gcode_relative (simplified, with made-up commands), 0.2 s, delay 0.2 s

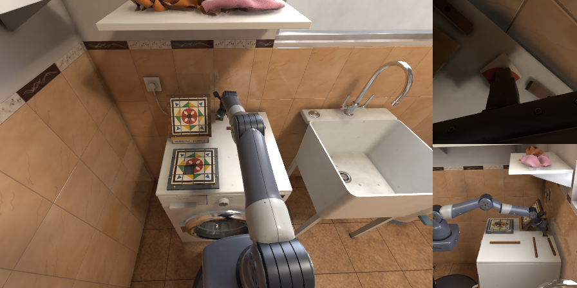R 852 23 28, 50 10 -86, 71 -62 33, 0. Base. Camera 20 145 712, 66 -7 -75, -11 -99 0

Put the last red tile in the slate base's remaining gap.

G91 G1 X-28.3 Y6.3 Z-1.1 A-1.1 B1.7 C0.5 S0.0
